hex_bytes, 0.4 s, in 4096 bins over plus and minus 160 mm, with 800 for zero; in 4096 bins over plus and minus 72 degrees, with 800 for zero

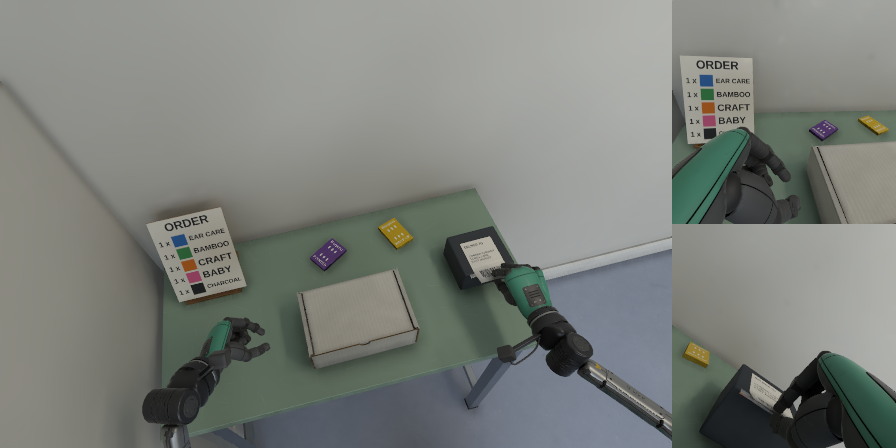R 284 844 447, -17 73 66, -18 -68 71, 0, tips 15 38 124, 17 52 125, 7 44 65, -10 41 59, -21 41 54. L -211 778 296, 60 76 25, 38 1 -93, 7, tips 15 -31 124, 15 -62 125, 6 -44 75, -10 -40 66, -21 -39 60. Base. Camera 933, -7 81 58, 100 8 0

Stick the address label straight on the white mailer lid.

8058AC6B7800800800FFF8008008008007F37FA80080E7EE8018067F27F88087ED800800800800800800EC1800800800800800800800800800800800800800800800804800801
